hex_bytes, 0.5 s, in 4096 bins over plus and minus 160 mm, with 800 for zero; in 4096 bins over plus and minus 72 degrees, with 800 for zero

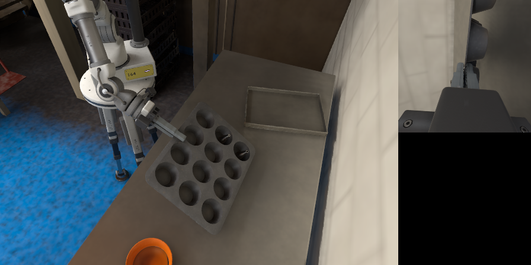R -55 592 509, 80 52 -30, -47 85 23, 3. Camera 1655, 0 74 67, 100 0 0

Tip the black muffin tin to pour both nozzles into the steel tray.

54D7268668108F287CFFE
